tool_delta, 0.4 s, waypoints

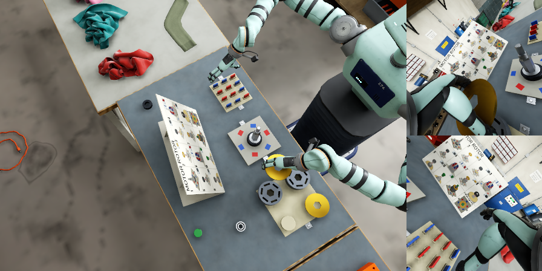R 53 1107 684, 0 100 1, -87 0 -50, 81, tips 13 -31 89, 18 110 90, 3 110 91. L 241 1083 263, -7 100 -1, 100 7 -3, 81, tips 12 15 100, 18 -93 102, 4 -91 105. Base. Camera 1279, -4 94 34, 100 4 0

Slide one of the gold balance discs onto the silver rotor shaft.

R499500500500500500500t500500500i500500500m500501501 L589468507500497474498t500496501i499509503m500507501 B500500500
